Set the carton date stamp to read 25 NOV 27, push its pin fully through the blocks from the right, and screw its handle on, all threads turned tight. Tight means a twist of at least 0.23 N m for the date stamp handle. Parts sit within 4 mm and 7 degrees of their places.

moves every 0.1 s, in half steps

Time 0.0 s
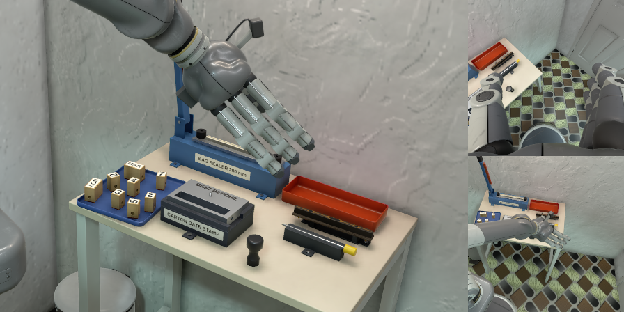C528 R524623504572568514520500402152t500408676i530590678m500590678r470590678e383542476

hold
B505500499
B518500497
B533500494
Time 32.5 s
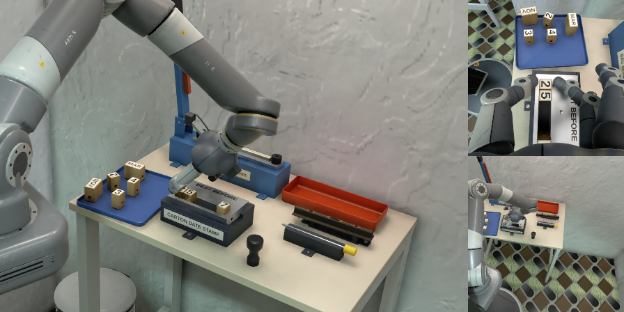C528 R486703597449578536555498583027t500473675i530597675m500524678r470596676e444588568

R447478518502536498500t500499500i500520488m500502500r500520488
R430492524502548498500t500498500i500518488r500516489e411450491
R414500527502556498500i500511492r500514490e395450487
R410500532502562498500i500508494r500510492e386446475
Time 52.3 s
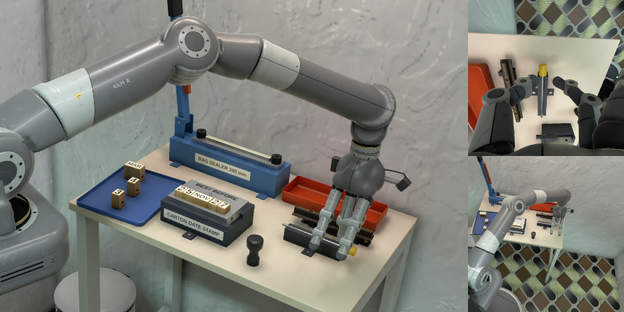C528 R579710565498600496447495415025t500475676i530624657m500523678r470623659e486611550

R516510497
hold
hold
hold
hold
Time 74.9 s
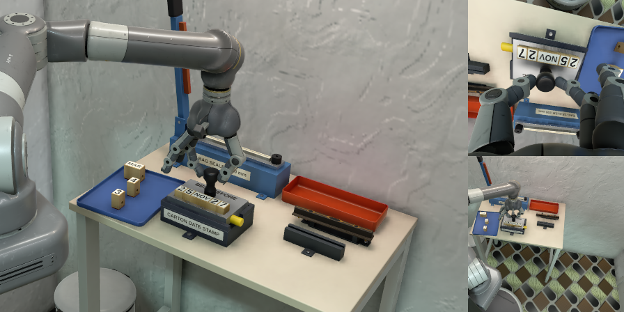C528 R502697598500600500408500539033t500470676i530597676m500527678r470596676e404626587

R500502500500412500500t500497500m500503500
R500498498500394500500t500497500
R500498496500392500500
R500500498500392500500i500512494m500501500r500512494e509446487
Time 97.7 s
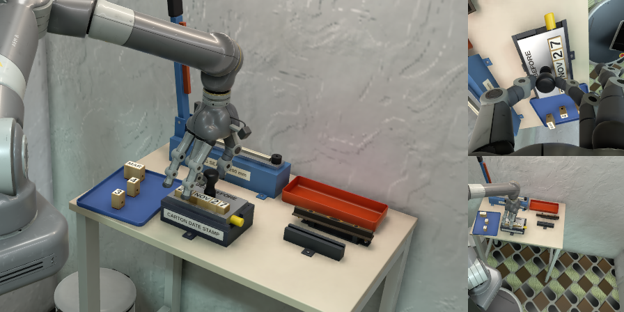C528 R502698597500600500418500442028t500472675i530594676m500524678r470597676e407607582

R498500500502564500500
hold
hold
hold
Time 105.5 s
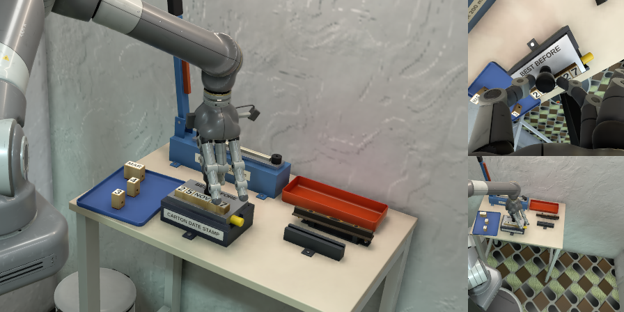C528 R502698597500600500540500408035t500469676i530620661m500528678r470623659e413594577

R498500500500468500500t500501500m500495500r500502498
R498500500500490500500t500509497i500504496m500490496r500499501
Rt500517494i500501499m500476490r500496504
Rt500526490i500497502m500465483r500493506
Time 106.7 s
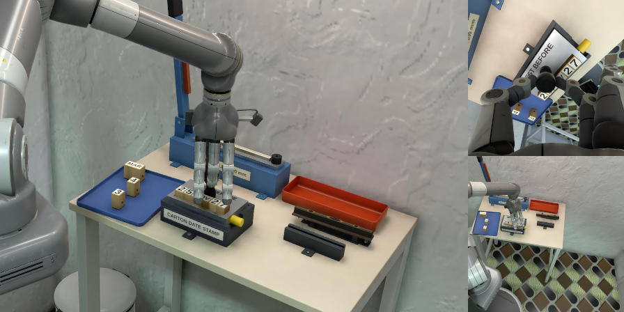C528 R502698597500600500500500400029t500473676i530605672m500524678r470606671e410600580

R498498500500550500500
R498498500500550500500e485532511
R498498500500552500500
R498498500500552500500
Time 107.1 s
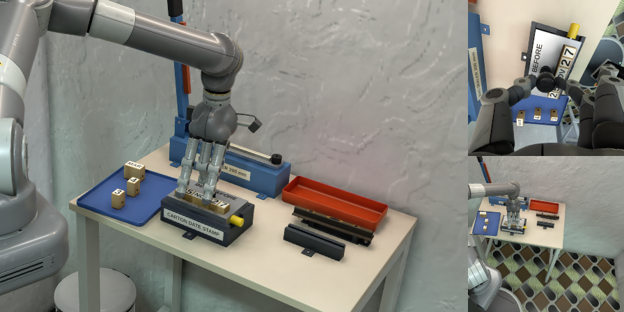C528 R502698597500600499465499406029t500473676i530603674m500524678r470603674e407607582

R500498500502548500500
R500498500500530500500
hold
hold
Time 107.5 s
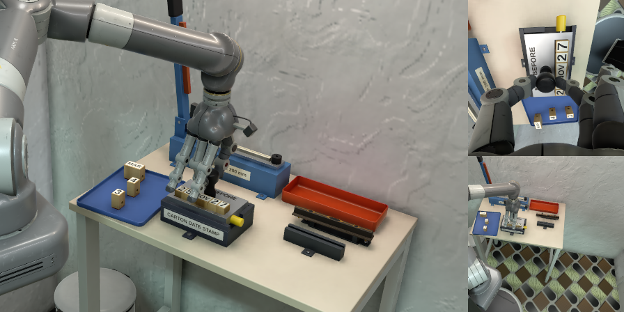C528 R502698598500600499440499420029t500473676i530603674m500525678r470602674e406610583

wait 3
R498498498
hold
hold
R498496500500522500500
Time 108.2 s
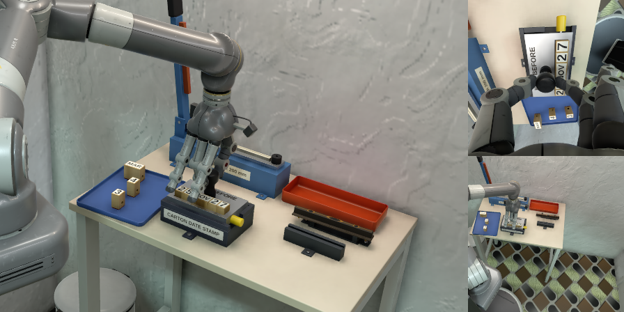C528 R502698597500600500438500421029t500473676i530603674m500524678r470602674e406610583

R498496500500542500500
R498496500500530500500
hold
hold
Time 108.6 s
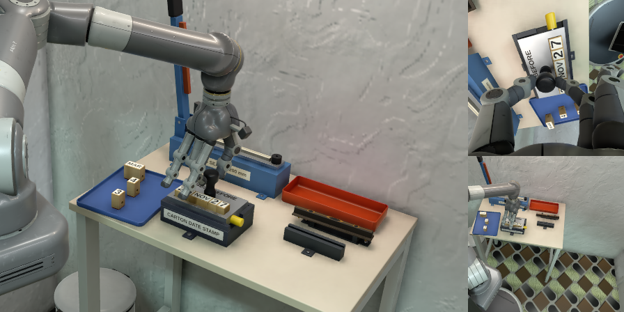C528 R502698597500600499425499433029t500473676i530603674m500524678r470602674e406613584

R498496500502530500500
R498496500502556498500
R498498500500540498500
hold
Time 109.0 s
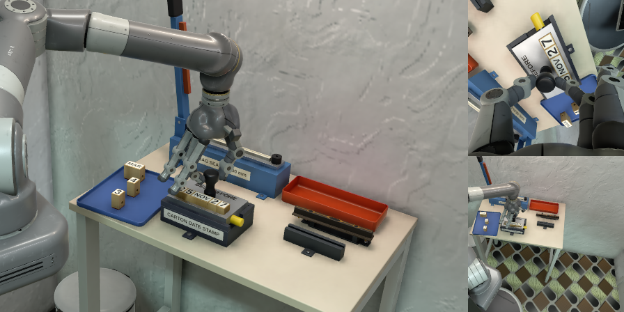C528 R502698597501600500410500455029t500473676i530603674m500524678r470602674e404618585

hold
R498496500500502502500
R498496500500518500500e502516504
R498498500500536500500
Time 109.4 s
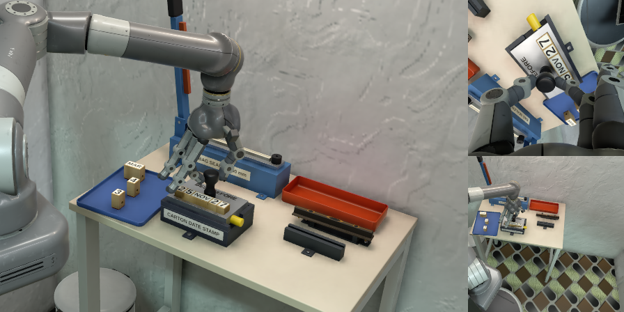C528 R502698597500600499406500465029t500473676i530603674m500524678r470602674e404619585

R498496500500544500500
R498496500502546500500
R498498500500546500500
R498496500500546500500
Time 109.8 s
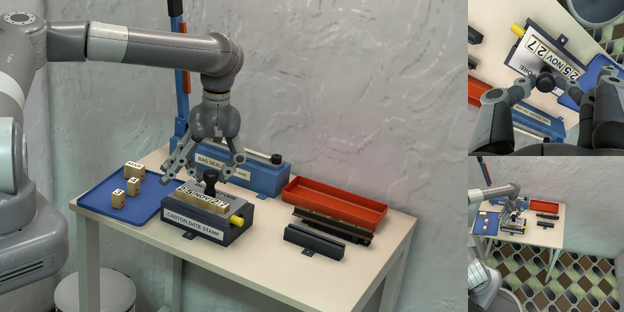C528 R502698598500600500400500500029t500472676i530603674m500524678r470602674e404625586

R500496500500546500500
R498496500500546500500
R498498500500546500500
R498496502500542500500e498538502
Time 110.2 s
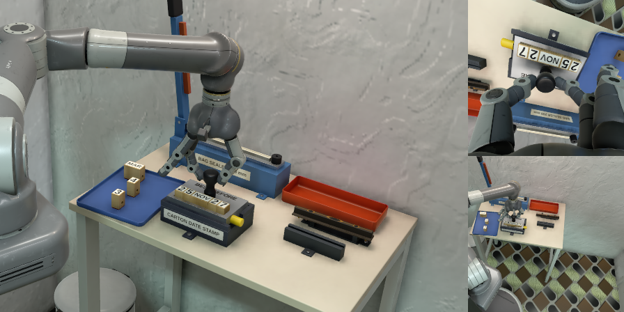C528 R502698598500600500406500535029t500472676i530603674m500524678r470602674e404630587

R498496502500526500500
hold
R500500500500498500500
hold
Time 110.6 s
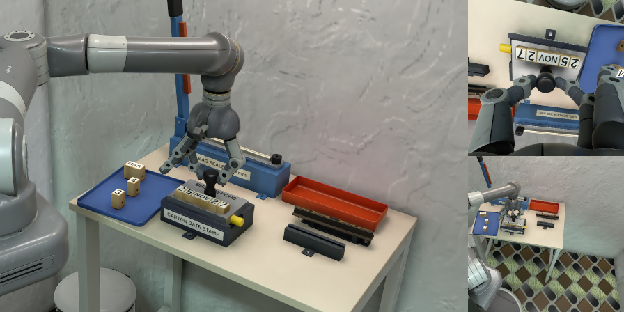C528 R502699598500600499409500542029t500473676i530603674m500524678r470602674e404635587

hold
hold
hold
R498498500500518500500e502530502
R498498498500536500500e504572500
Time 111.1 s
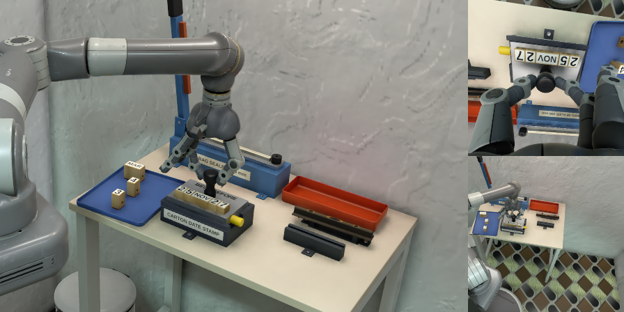C528 R502699598500600499413500550029t500472676i530603674m500524678r470602674e404637587

R500498500500542500500e514606495
R500500500500530500500e520582494
hold
hold
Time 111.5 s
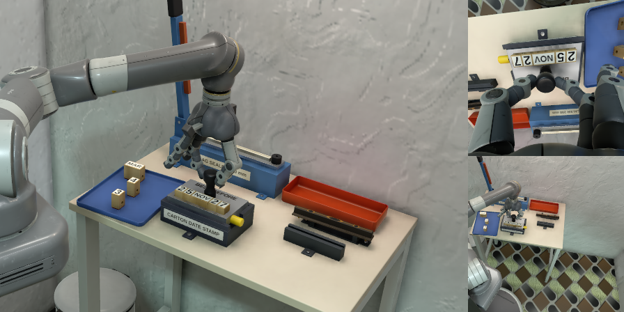C528 R502699598500600499423500564029t500473676i530603674m500524678r470602674e407653586

hold
Rt500516495i500504498m500476491r500504498
Rt500504499i500501499m500494498r500501499
Rt500499500i500499500m500501500r500499500
R498500500500494500500t500498500i500499501m500502500r500499501
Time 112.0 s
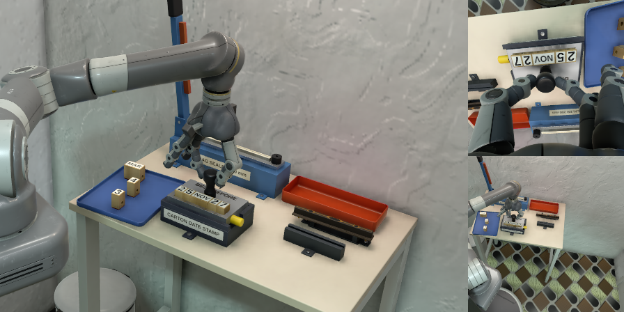C528 R502698598500600499423500564031t500471676i530603673m500526678r470603673e407652586

R498500500500468500500t500497500i500496502m500503500r500496502
R500500500500438500500t500496500m500504500
R500500500500424500500i500503499m500504500r500503498
R500498500500422500500i500505498r500508495e492462503
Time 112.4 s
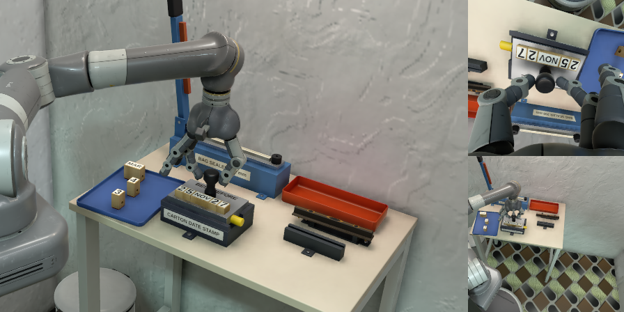C528 R502699598500600500407500536038t500468676i530599675m500529678r470599675e405646587

R500498498500422500500i500514491r500516490
R500500498500426500500t500505500i500521484m500496500r500522484
R500500498500436500500m500497500
R500500498500448500500t500507498i500513490m500490497r500508493
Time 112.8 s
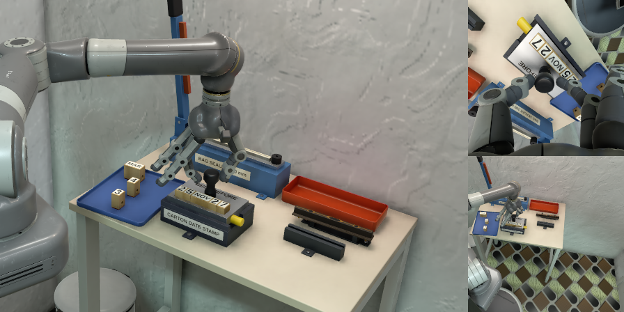C528 R502699597500600500404500473037t500469676i530617663m500528678r470621660e404637587

R500500500500470500500t500514495i500503498m500480493r500499501
R498498502t500522492i500496503m500470487r500494505
Rt500523491i500491507m500470487r500492506
Rt500524491i500491506m500469487r500492506
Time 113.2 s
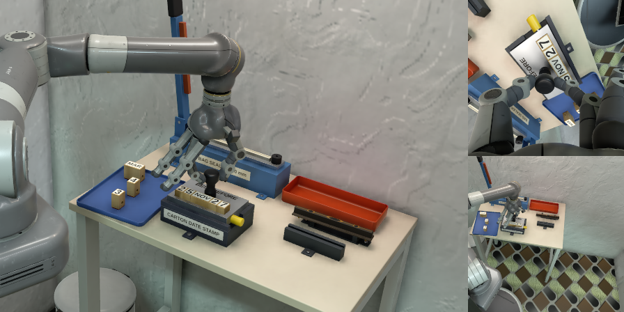C528 R502699597500600499408500461029t500471675i530615665m500523676r470617664e404635587

R496498502502506500500i500495504r500492506
R496498502502530498500t500524491r500492505
R498498504500552500500i500501499r500494504
R498498504500540500500
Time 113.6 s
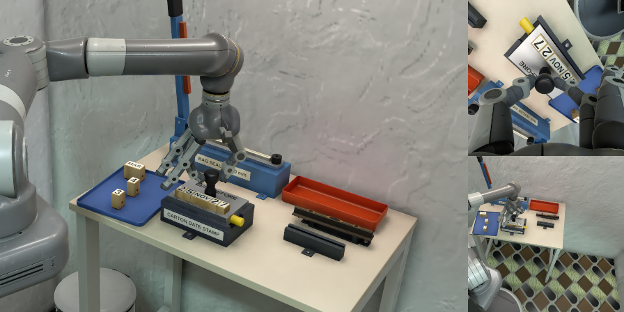C528 R502699597500600500402500480028t500471675i530607671m500522676r470607671e404638587

R498498502i500501499r500496502
hold
hold
R498498502500534500500r500496502e504530500
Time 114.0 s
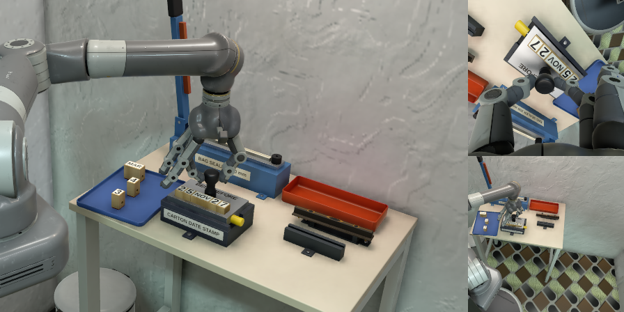C528 R502699597500600500401500485028t500471675i530603673m500523676r470603673e404639587

R498498502500560500500
R498498504502542500500r500496502
R498498504502516500500
hold
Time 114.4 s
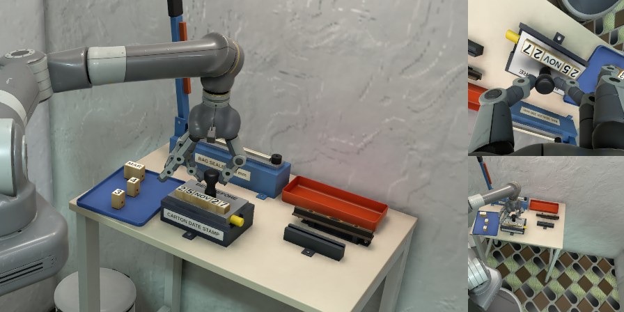C528 R502699597500600500401500511028t500471675i530603673m500523676r470599675e405644587

Rr500497501
Rt500518494i500504498m500476491r500498501
R498498504t500506498i500501499m500492497r500501500
R498496504t500499500i500499500m500501500
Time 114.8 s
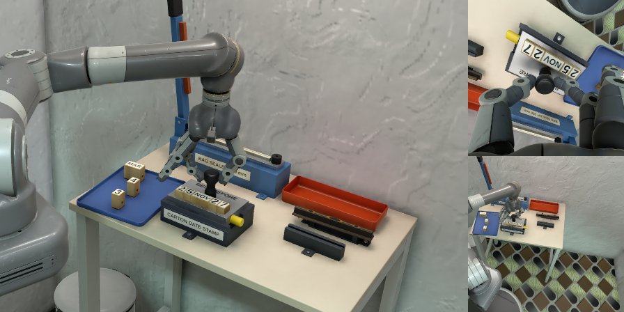C528 R502699597500600500401500511030t500470675i530604673m500523677r470598675e405644587

R499494506t500498500i500499501m500502500
R500494504t500497500i500496502m500503500
R500492500t500497500m500503500
R500488498t500488500i500511493m500513501r500512493
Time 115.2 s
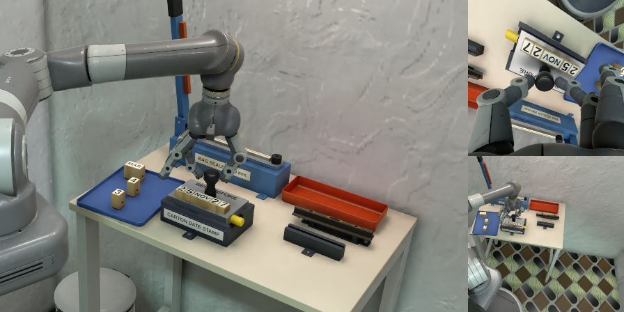C528 R502697598500600500401500513037t500467676i530600675m500527677r470599675e405643587

R500480498t500487500i500516489m500516501r500518488
R500470500i500515490m500514501r500518488
R498456498i500511492r500514489
R496446494i500510492m500504500r500509492
